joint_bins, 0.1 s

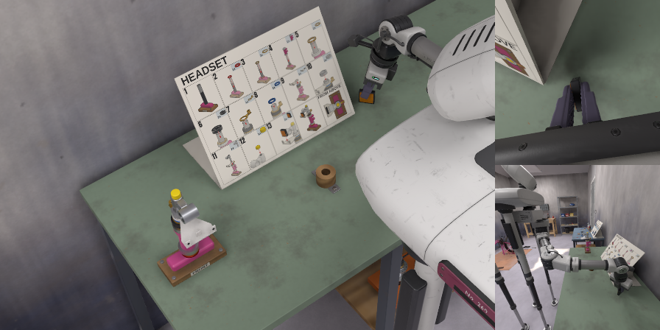R joints 71 79 -89 70 -90 74 -41, 799 -318 37, 23 19 -96, 63 -78 0, 11. Torso joints 667. Base. Camera -290 649 1398, 59 -31 -75, -56 -83 -9

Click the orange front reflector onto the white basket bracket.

128 129 129 129 129 129 129 0 128 128 128 128
